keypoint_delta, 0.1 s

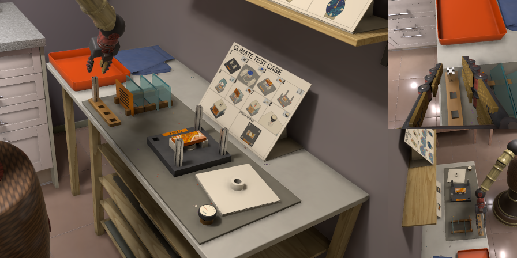R -313 666 1509, -31 77 56, 87 0 49, 39. Camera 836, 4 52 86, 100 -7 0

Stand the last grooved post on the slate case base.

R494510511494497498492497503
